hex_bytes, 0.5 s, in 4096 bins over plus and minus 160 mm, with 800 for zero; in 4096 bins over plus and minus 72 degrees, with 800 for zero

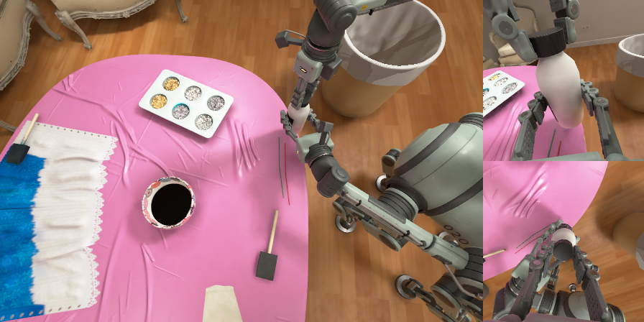R 136 531 361, 0 100 0, 70 0 71, 35. L 133 629 370, -23 31 92, 97 0 24, 55. Camera 732, -4 94 34, 100 4 0

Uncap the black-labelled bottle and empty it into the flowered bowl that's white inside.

8038077C27F3801565CAE80080080080D7FF7FB9CB
